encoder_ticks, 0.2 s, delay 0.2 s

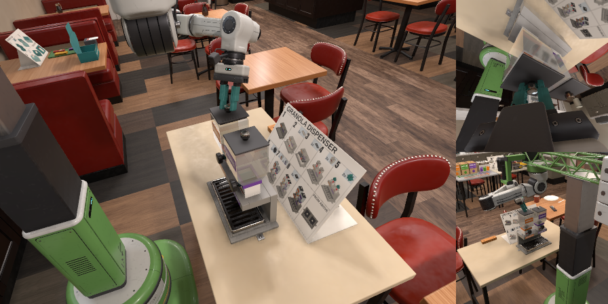R joints -84 80 101 140 -100 -85 -102, 500 3 1139, -29 -31 -90, 73 -69 0, 25. Torso joints 592. Base. Camera 313 -696 1549, 18 75 -63, 95 -30 -9
1088,2958,3198,3640,914,1080,886,25,592,0,0,2048

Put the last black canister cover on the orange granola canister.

1085,2947,3219,3635,936,1084,892,14,592,0,0,2048
